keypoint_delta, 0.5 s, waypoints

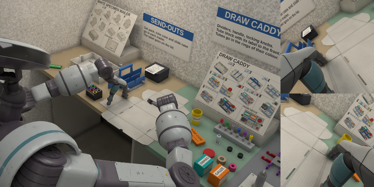R 229 1087 1277, -7 100 -7, 67 10 74, 111, tips 21 -7 154, 30 124 155, 6 125 154. L -58 1086 1536, -8 99 -7, -67 -11 -73, 110, tips 21 7 153, 30 -123 155, 6 -123 154. Base. Camera 1963, 4 56 83, 100 -7 0

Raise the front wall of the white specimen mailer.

R475504444499499504497501493t500500500i500500500m500498501 L478502449497499499506499503t500500500i501500500 B500500500
